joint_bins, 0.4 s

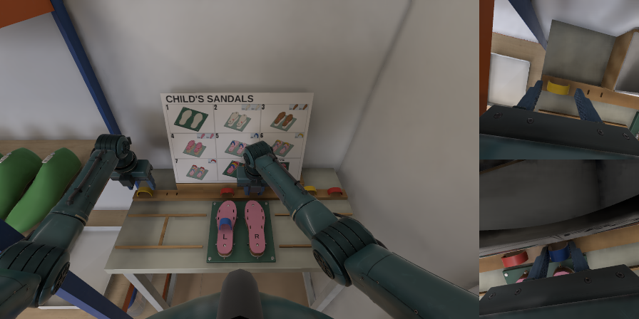R joints 45 -9 -28 43 9 -77 26, 593 -47 30, 20 0 -98, 1 -100 0, 38. L joints 39 21 -17 61 25 -84 4, 592 323 59, 21 1 -98, 1 -100 -1, 62. Torso joints 492. Base. Head 0 43. Camera 112 0 625, 73 0 -68, 0 -100 0

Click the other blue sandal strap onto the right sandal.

128 128 128 132 128 125 128 71 128 128 128 128 128 128 128 144 128 128 128 128 128 128
